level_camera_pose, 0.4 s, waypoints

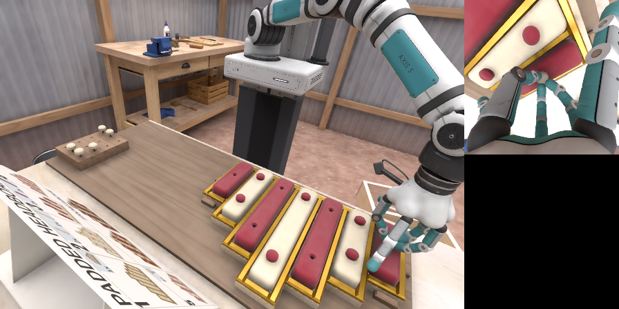R 377 390 325, 0 100 0, 84 0 -54, 12, tips 0 -13 145, 110 -36 132, 9 12 145, -9 11 145, -110 -36 132. Base. Camera 474, 5 54 84, 100 -9 0
R594597331500600500584500446012t500500500i500500500m500500500r500500500l500500500 B500500500

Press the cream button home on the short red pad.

R594599331500600500584500446000t500503499i498500502m498497499r502498499l503501503
